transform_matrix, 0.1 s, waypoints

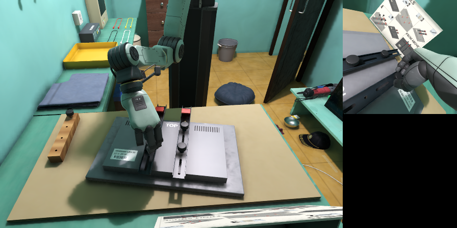R 675 -23 107, 0 -1 -100, 81 59 0, 25, tips 19 34 148, 31 78 150, 8 79 150, -13 48 80. Base. Camera 1128 142 595, -76 -16 -62, -20 98 -1
matrix: -0.586 0.810 0.002 0.675 0.810 0.586 -0.008 -0.023 -0.007 -0.003 -1.000 0.107; gripper: 0.025; thumb: 0.019 0.034 0.148; index: 0.031 0.078 0.150; middle: 0.008 0.079 0.150; ring: -0.013 0.048 0.080
base: 0.000 0.000 0.000

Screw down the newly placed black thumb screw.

matrix: -0.781 0.624 0.001 0.676 0.624 0.781 0.005 -0.023 0.003 0.005 -1.000 0.107; gripper: 0.019; thumb: 0.020 0.036 0.148; index: 0.031 0.074 0.150; middle: 0.008 0.075 0.150
base: 0.000 0.000 -0.001
